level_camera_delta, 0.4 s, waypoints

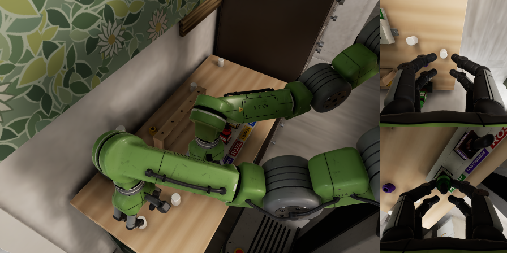R 54 675 378, 1 100 0, 99 -1 12, 25, tips 18 -20 148, 18 21 147, -18 16 147, -18 -17 146. L -110 623 233, 0 100 0, -53 0 -85, 28, tips 18 22 147, 18 -22 147, -18 -22 147, -18 22 147. Base. Camera 763, 1 78 62, 100 -2 0

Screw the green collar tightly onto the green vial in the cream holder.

R493502501500545500482t500530485i500459478m500464480r500535481 L500500499500500499499t500500500i500500500m500500500r500499500 B500500500
